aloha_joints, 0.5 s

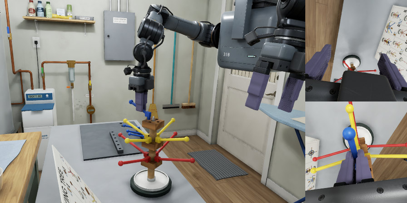R joints 104 7 -116 72 -71 20 44, 565 -57 311, 0 0 -100, -93 -36 0, 8. L joints 135 55 -137 94 -72 24 -155, 521 413 434, 12 -9 -99, 98 -15 13, 94. Torso joints 780. Base. Camera 996 673 550, -54 -81 -24, -84 54 4
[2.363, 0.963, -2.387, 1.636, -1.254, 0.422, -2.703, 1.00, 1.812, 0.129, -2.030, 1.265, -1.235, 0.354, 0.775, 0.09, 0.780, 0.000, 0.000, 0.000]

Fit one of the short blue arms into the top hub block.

[2.363, 0.963, -2.388, 1.636, -1.254, 0.421, -2.703, 1.00, 1.787, 0.126, -2.036, 1.257, -1.220, 0.337, 0.775, 0.28, 0.780, 0.000, 0.000, 0.000]
